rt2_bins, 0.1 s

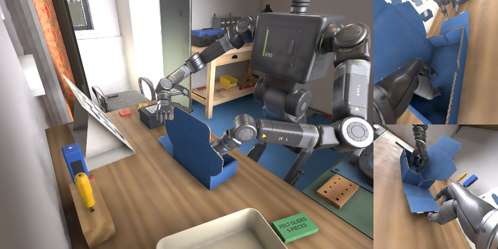R 503 -188 51, 21 36 -91, 45 79 41, 24, tips 15 18 125, 15 72 126, 6 44 74, -10 40 66, -21 39 60. L 492 79 18, 1 0 -100, -68 73 -1, 18, tips 15 -24 124, 15 -70 126, 7 -44 74, -10 -40 66, -21 -39 59. Base. Camera 897 515 553, -49 -70 -51, -82 58 0

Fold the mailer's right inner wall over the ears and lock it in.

0 128 129 124 128 128 128 190 128 129 128 127 131 128 128 128 128 128 128 128 128 128 128 128 128 128 128 128 128 206 128 128 128 128 128 128 128 128 128 128 128 128 128 128 128 128 128 128
